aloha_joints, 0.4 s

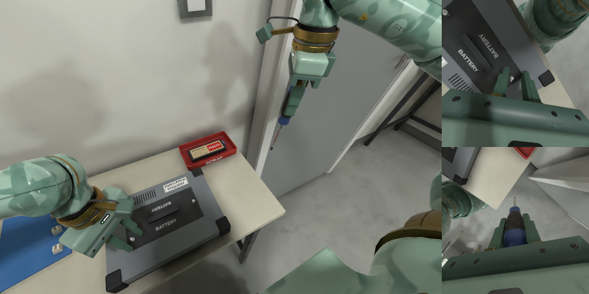R joints 111 70 -75 119 160 -140 -125, 404 -329 274, 1 0 -100, 78 -63 0, 29. L joints 99 37 -102 121 119 -82 147, 364 86 76, -20 -20 -96, -68 73 -1, 24. Torso joints 269. Base. Camera 166 -36 503, 61 -31 -73, -45 -89 0
[1.720, 0.646, -1.779, 2.109, 2.076, -1.433, 2.572, 0.22, 1.939, 1.223, -1.314, 2.078, 2.788, -2.449, -2.174, 0.27, 0.269, 0.000, 0.000, 0.000]

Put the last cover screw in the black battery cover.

[1.850, 0.439, -1.926, 2.223, 1.861, -1.610, 2.984, 0.22, 1.937, 1.223, -1.313, 2.078, 2.786, -2.447, -2.176, 0.00, 0.269, 0.000, 0.000, 0.000]
